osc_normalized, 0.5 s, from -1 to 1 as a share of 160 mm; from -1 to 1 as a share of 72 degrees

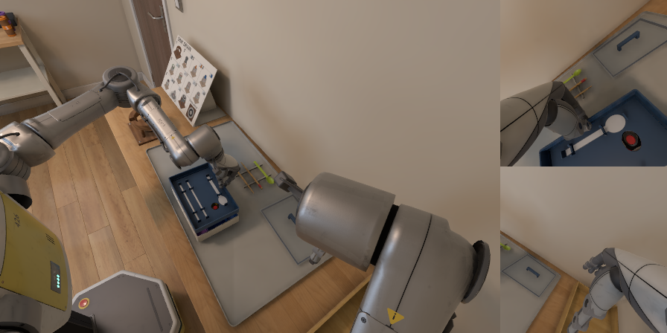R 644 -341 388, 0 0 -100, 100 0 0, 104, tips 9 -10 133, 25 112 135, 7 113 135, -11 113 131. L 618 64 91, -29 1 -96, -96 -1 29, 0, tips 18 -44 134, 18 -57 135, 7 -49 68, -11 -46 60. Base. Camera 386 -401 802, 39 52 -76, 84 -54 6

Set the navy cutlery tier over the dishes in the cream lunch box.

[0.000, 0.000, 0.000, 0.000, 0.000, 0.000, -1.00, 0.000, 0.000, 0.000, 0.000, 0.000, 0.000, 0.000, 0.000, 0.000, 0.000, 0.000, 0.000, -0.002, -0.002, -0.148, 0.000, 0.000, 0.000, 1.00, 0.000, 0.000, 0.000, 0.000, 0.000, 0.000, 0.000, 0.000, 0.000, 0.000, 0.000, 0.000, 0.000, 0.000, 0.000]
